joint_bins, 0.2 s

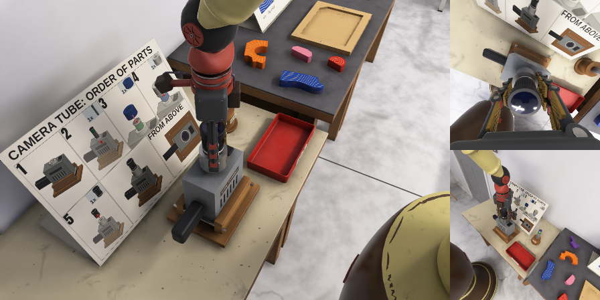R joints -2 9 32 103 0 37 147, 522 22 189, -1 0 -100, 58 -81 -1, 53. Torso joints 263. Camera 213 402 756, 39 -53 -75, -80 -60 0

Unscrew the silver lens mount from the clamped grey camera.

129 128 128 128 130 128 35 87 128
